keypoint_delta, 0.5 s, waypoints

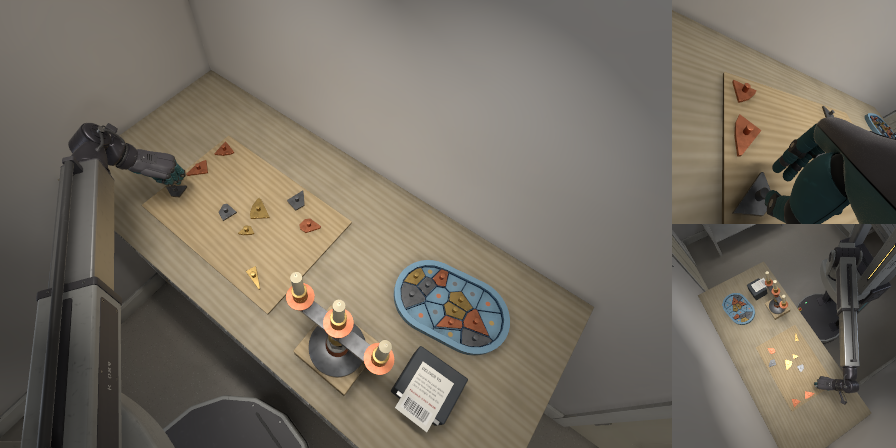R -456 904 647, 0 100 1, 98 0 21, 19, tips 15 31 122, 23 65 123, 6 65 123, -9 32 78, -18 32 70. Base. Camera 971, 1 87 49, 100 -1 0

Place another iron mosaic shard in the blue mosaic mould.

R497535502495499496504500498t500501500m500500500r500500499l500500500 B500500500
